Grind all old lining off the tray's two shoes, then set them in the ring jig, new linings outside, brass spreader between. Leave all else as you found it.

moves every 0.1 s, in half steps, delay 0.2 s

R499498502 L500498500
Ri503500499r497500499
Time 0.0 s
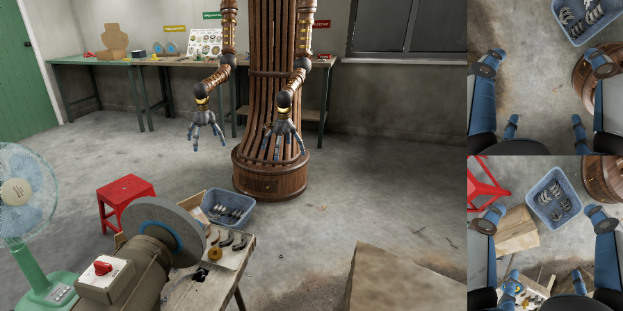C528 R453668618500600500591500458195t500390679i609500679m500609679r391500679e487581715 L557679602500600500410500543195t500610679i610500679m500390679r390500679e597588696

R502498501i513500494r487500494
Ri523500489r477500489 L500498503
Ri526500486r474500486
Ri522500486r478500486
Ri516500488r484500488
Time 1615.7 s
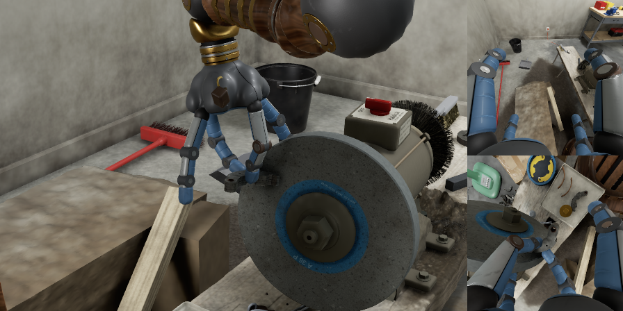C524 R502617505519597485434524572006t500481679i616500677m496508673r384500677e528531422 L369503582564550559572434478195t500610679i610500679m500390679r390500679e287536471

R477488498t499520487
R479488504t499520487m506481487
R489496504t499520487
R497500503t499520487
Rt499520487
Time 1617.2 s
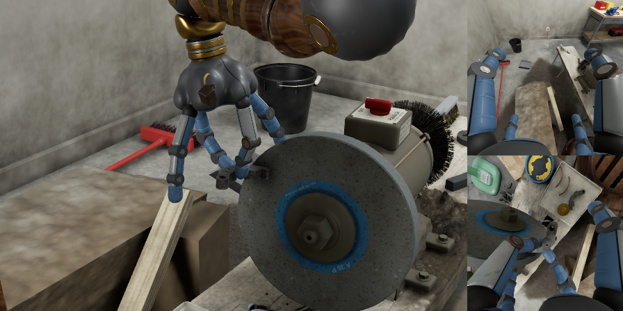C524 R497610503520597490434521572007t500481679i616500677m498508674r384500677e528531420 L369503582564550559572434478195t500610679i610500679m500390679r390500679e287536471

R482448461504436515500
R486454459506430516500
R486458459507428514500e547430418
R487460461510432513500e506458393
R489476475508456508500e493478418
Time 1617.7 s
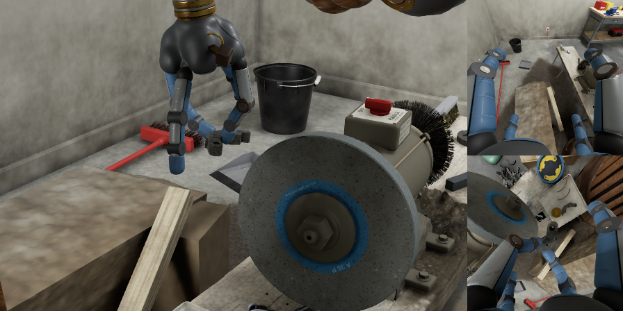C524 R491594494511599503405510530007t500481679i616500677m498508674r384500677e544514409 L369503582564550559572434478195t500610679i610500679m500390679r390500679e287536471

Re497488462
R498502504
hold
hold
Rt499520488m504481488
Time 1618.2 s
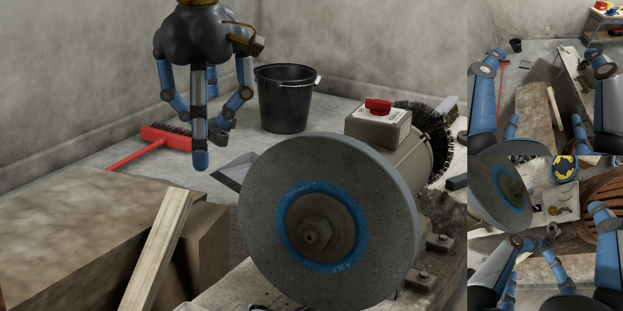C524 R489590490505599509400505504007t500481679i616500677m498508674r384500677e543512400 L369503582564550559572434478195t500610679i610500679m500390679r390500679e287536471

R513496521492514503500
R540488557482540512500
R567484582474558515500
R579486588471558511500e475546576
R584492577474544508500e512504577
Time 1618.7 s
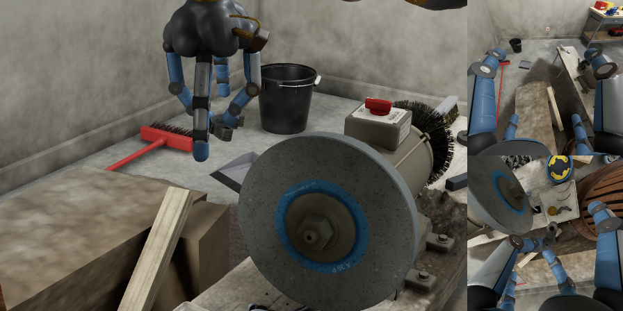C524 R495588497500600500403500523007t500481679i616500677m498508674r384500677e538520408 L369503582564550559572434478195t500610679i610500679m500390679r390500679e287536471

R592500563484524506500e545464561
R601504553492508503500e547456543
R603508548495502502500e537464536
R602510547495500502500e529468537
R603510548493498501500m503481487
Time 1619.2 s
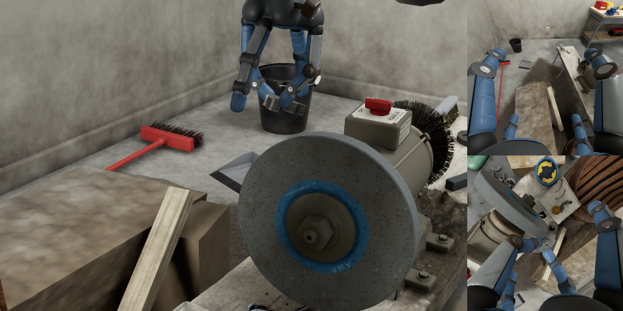C524 R520587514489598483413499549007t500481679i616500677m498508674r384500677e545516427 L370503582564550559572434478195t500610679i610500679m500390679r390500679e287536471

R594512544496498500500e514480541
R577520534497500501500e503494532
R549530524498500499500
R520534513
R501530512
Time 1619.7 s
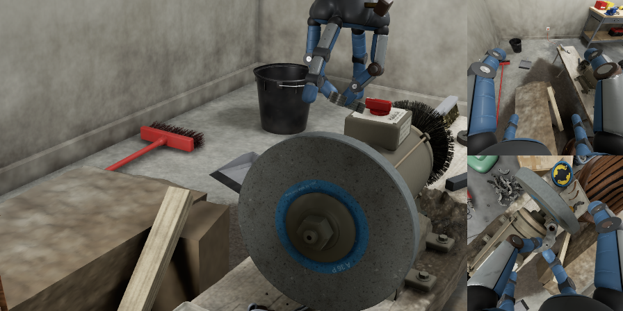C524 R544591525486596477413499549007t500481679i616500677m497508674r384500677e548511440 L370503582564550559572434478195t500610679i610500679m500390679r390500679e287536471

R497516523
R500504530
R506500531
R513502530
R523502528
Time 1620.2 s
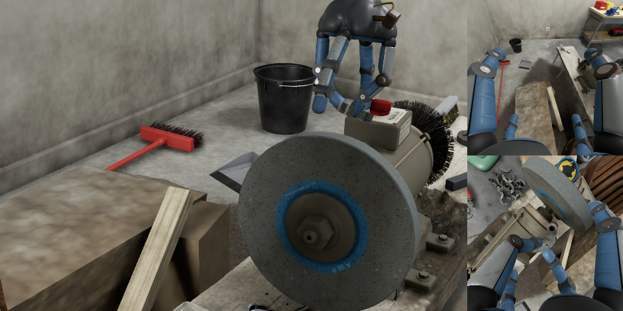C524 R546596530487596477413500549007t500481679i616500677m497508674r393498680e548511446 L369503582564550559572434478195t500610679i610500679m500390679r390500679e287536471

R525500522
R522496514
R517482505
R513464499
R518464488
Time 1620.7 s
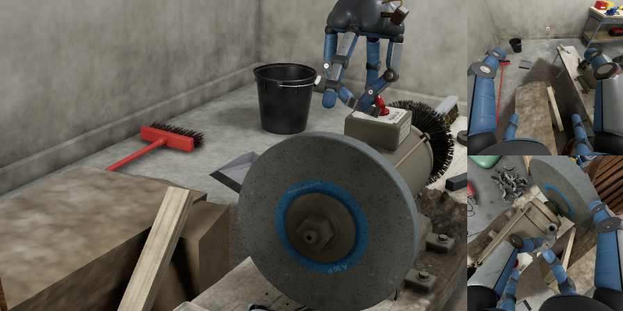C524 R551595535487597477412500548007t500481679i616500677m497508674r387501678e549508450 L369503582564550559572434478195t500610679i610500679m500390679r390500679e287536471

R537484471
R539500467
R521504483
hold
hold
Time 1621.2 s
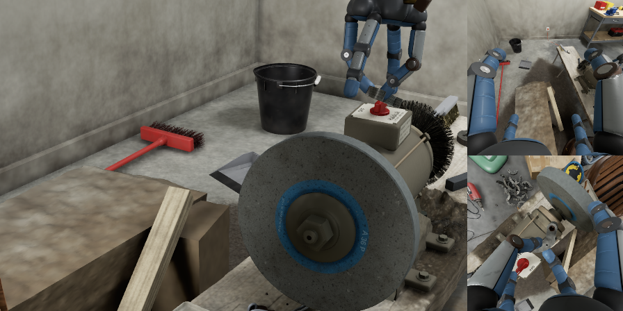C524 R559589529487597478413500549007t500481679i616500677m497508674r385500677e552505444 L370503582564550559572434478195t500610679i610500679m500390679r390500679e287536471

hold
hold
hold
Rm502481487
hold
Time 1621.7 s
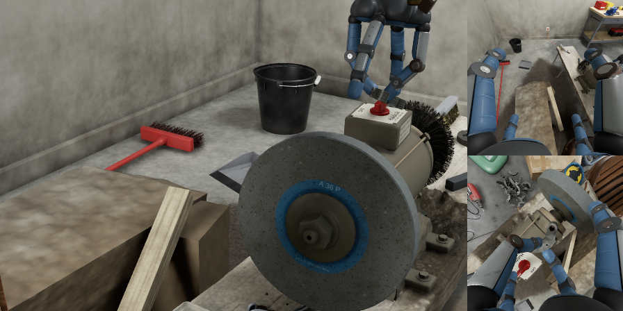C524 R559590529487597478413500549007t500481679i616500677m497508674r385500677e552505445 L369503582564550559572434478195t500610679i610500679m500390679r390500679e287536471

hold
hold
hold
hold
R499518502
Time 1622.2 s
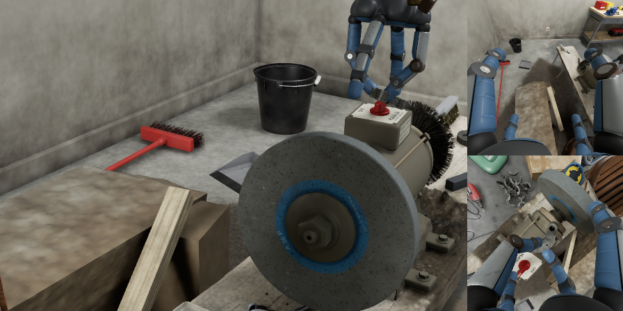C524 R559590529487597478413500549007t500481679i616500677m497508674r385500677e552505445 L369503582564550559572434478195t500610679i610500679m500390679r390500679e287536471

R498534504
R494532508
R491518516
R487508520
R481502522
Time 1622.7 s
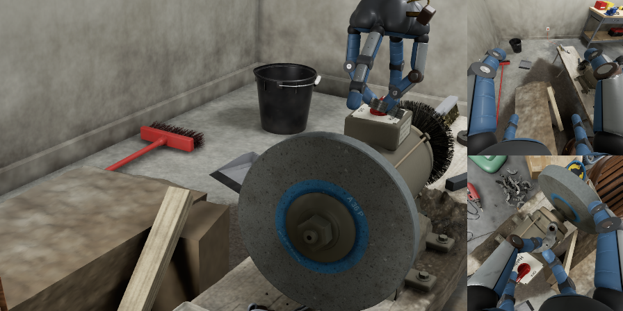C524 R559595530487597477413500549007t500481679i616500677m497508674r385500677e550507447 L369503582564550559572434478195t500610679i610500679m500390679r390500679e287536471

R476500520
R470500517
R466500513
R464500508
R466498502
